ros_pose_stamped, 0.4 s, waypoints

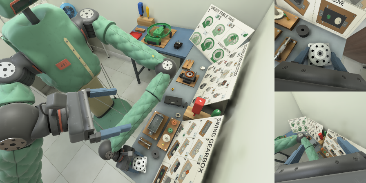R 695 -64 524, 38 80 -47, 90 -43 0, 110. L 726 -149 25, 58 23 -79, 36 -93 -1, 71. Camera 880 -112 824, -49 32 -81, 73 65 -18
right_pose: {position: {x: 0.6948, y: -0.0644, z: 0.5237}, orientation: {x: -0.726, y: -0.459, z: -0.433, w: 0.275}}
right_gripper: {position: 0.1100}
left_pose: {position: {x: 0.7261, y: -0.1488, z: 0.0245}, orientation: {x: -0.929, y: -0.173, z: -0.322, w: 0.063}}
left_gripper: {position: 0.0708}

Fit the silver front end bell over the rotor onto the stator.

right_pose: {position: {x: 0.6945, y: -0.0649, z: 0.5239}, orientation: {x: -0.725, y: -0.460, z: -0.433, w: 0.274}}
left_pose: {position: {x: 0.7232, y: -0.1237, z: 0.0821}, orientation: {x: -0.930, y: -0.166, z: -0.323, w: 0.059}}
left_gripper: {position: 0.0609}
